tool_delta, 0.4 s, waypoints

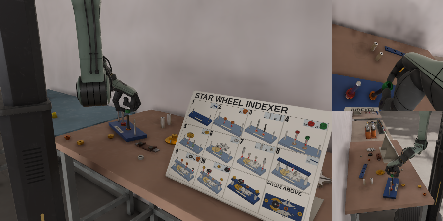R -182 338 1177, 0 100 0, 100 0 8, 9, tips 23 36 128, 24 74 130, 8 54 76, -13 52 68. Base. Camera 442, 0 27 96, 100 1 0

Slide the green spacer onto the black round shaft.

R500499517500500500491t501504499i501494498m500500500r500500500 B500500500
